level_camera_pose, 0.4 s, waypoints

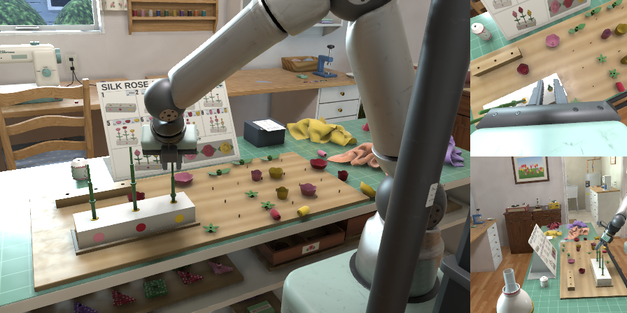R -134 364 809, -7 82 57, 99 0 12, 20. Camera 526, 1 39 92, 100 -3 0
R467591452493582557599500512020

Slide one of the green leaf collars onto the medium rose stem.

R470583461503587549600500494020
